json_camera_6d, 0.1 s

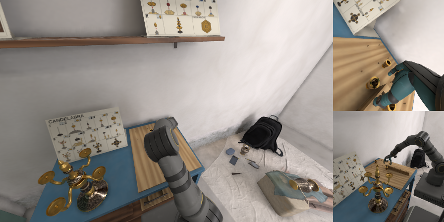R -45 178 815, 0 81 58, -58 -47 66, 43, tips 13 1 105, 13 77 106, 5 36 62. Base. Camera 707, 0 -81 -59
{"arm": {"position": [-0.045, 0.178, 0.815], "rotation": [-0.811, 0.341, -0.475, -0.585, -0.474, 0.658], "gripper": 0.043, "thumb": [0.013, 0.001, 0.105], "index": [0.013, 0.077, 0.106], "middle": [0.005, 0.036, 0.062]}, "base": [0.000, 0.000, 0.000]}

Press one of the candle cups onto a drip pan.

{"arm": {"position": [-0.056, 0.199, 0.826], "rotation": [-0.811, 0.341, -0.475, -0.585, -0.473, 0.659], "gripper": 0.032, "thumb": [0.013, 0.007, 0.105], "index": [0.013, 0.070, 0.106], "middle": [0.005, 0.037, 0.062]}, "base": [0.000, 0.000, 0.000]}
